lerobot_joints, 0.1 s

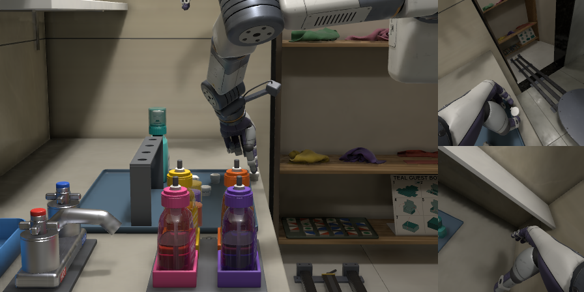R joints 83 50 -50 106 -115 100 -137, 568 -258 394, 0 0 -100, 100 0 0, 96, tips 15 -12 123, 21 106 124, 4 106 125, -13 107 122, -28 104 102. L joints 85 24 -118 96 117 -30 -32, 420 -24 37, -24 -2 -97, -7 100 0, 17, tips 15 -25 124, 15 -69 125, 6 -44 74, -10 -40 66, -22 -39 60. Torso joints 719. Base. Camera 244 1483 377, 16 -97 -19, -99 -17 0
{"right_j1.pos": 83.0, "right_j2.pos": 50.4, "right_j3.pos": -49.7, "right_j4.pos": 105.5, "right_j5.pos": -114.7, "right_j6.pos": 100.0, "right_j7.pos": -136.7, "right_grip.pos": 100, "right_thumb_x.pos": 15.0, "right_thumb_y.pos": -12.0, "right_thumb_z.pos": 123.1, "right_index_x.pos": 21.1, "right_index_y.pos": 105.6, "right_index_z.pos": 124.2, "right_middle_x.pos": 4.0, "right_middle_y.pos": 106.3, "right_middle_z.pos": 125.3, "right_ring_x.pos": -12.5, "right_ring_y.pos": 106.7, "right_ring_z.pos": 121.6, "right_little_x.pos": -28.1, "right_little_y.pos": 104.4, "right_little_z.pos": 102.2, "left_j1.pos": 84.6, "left_j2.pos": 24.3, "left_j3.pos": -117.7, "left_j4.pos": 96.3, "left_j5.pos": 116.6, "left_j6.pos": -30.1, "left_j7.pos": -32.0, "left_grip.pos": 17, "left_thumb_x.pos": 15.0, "left_thumb_y.pos": -24.6, "left_thumb_z.pos": 124.3, "left_index_x.pos": 15.3, "left_index_y.pos": -68.9, "left_index_z.pos": 125.1, "left_middle_x.pos": 6.3, "left_middle_y.pos": -43.9, "left_middle_z.pos": 74.4, "left_ring_x.pos": -9.7, "left_ring_y.pos": -40.1, "left_ring_z.pos": 66.4, "left_little_x.pos": -21.7, "left_little_y.pos": -38.9, "left_little_z.pos": 60.0, "t1.pos": 719.1, "forward.pos": 0.0, "left.pos": 0.0, "turn_left.pos": 0.0}

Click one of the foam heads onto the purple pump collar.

{"right_j1.pos": 83.0, "right_j2.pos": 50.4, "right_j3.pos": -49.7, "right_j4.pos": 105.6, "right_j5.pos": -114.7, "right_j6.pos": 100.0, "right_j7.pos": -136.7, "right_grip.pos": 100, "right_thumb_x.pos": 14.9, "right_thumb_y.pos": -12.0, "right_thumb_z.pos": 123.1, "right_index_x.pos": 21.1, "right_index_y.pos": 105.6, "right_index_z.pos": 124.2, "right_middle_x.pos": 3.9, "right_middle_y.pos": 106.3, "right_middle_z.pos": 125.3, "right_ring_x.pos": -12.6, "right_ring_y.pos": 106.7, "right_ring_z.pos": 121.6, "right_little_x.pos": -28.2, "right_little_y.pos": 104.3, "right_little_z.pos": 102.2, "left_j1.pos": 83.0, "left_j2.pos": 23.8, "left_j3.pos": -118.0, "left_j4.pos": 95.2, "left_j5.pos": 115.8, "left_j6.pos": -29.2, "left_j7.pos": -32.2, "left_grip.pos": 13, "left_thumb_x.pos": 15.0, "left_thumb_y.pos": -29.6, "left_thumb_z.pos": 124.3, "left_index_x.pos": 15.3, "left_index_y.pos": -64.9, "left_index_z.pos": 125.1, "left_middle_x.pos": 6.3, "left_middle_y.pos": -43.9, "left_middle_z.pos": 74.5, "left_ring_x.pos": -9.7, "left_ring_y.pos": -40.2, "left_ring_z.pos": 66.5, "left_little_x.pos": -21.4, "left_little_y.pos": -39.6, "left_little_z.pos": 59.5, "t1.pos": 719.1, "forward.pos": 0.0, "left.pos": -0.1, "turn_left.pos": 0.0}
